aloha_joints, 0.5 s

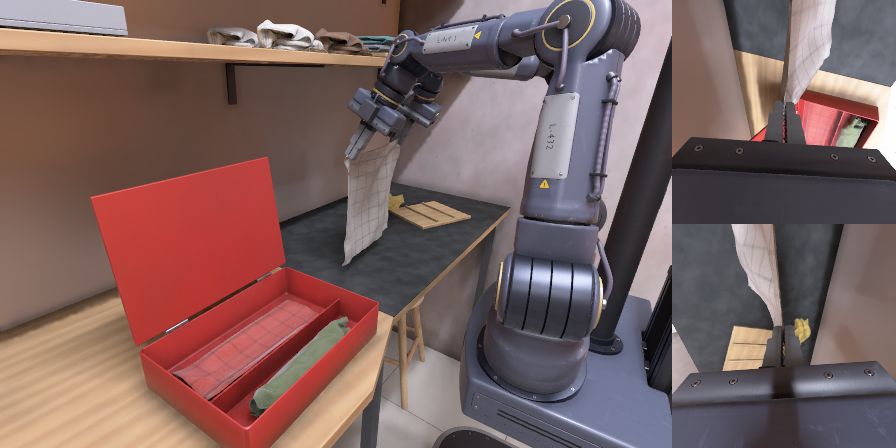R joints 31 14 65 93 -52 78 -53, 478 -202 306, 44 -16 -88, 90 7 43, 2. L joints 100 -34 122 83 -12 67 -65, 479 35 306, 45 19 -88, -90 10 -43, 2. Torso joints 442. Base. Camera 56 736 471, 51 -77 -38, -83 -56 2
[1.737, -0.602, 2.124, 1.441, -0.201, 1.178, -1.128, 0.02, 0.533, 0.236, 1.136, 1.628, -0.909, 1.359, -0.933, 0.02, 0.442, 0.000, 0.000, 0.000]

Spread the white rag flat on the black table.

[1.807, -0.666, 2.115, 1.463, -0.229, 0.901, -1.123, 0.00, 0.496, 0.315, 1.068, 1.645, -1.115, 1.151, -0.856, 0.04, 0.442, 0.000, 0.000, 0.000]
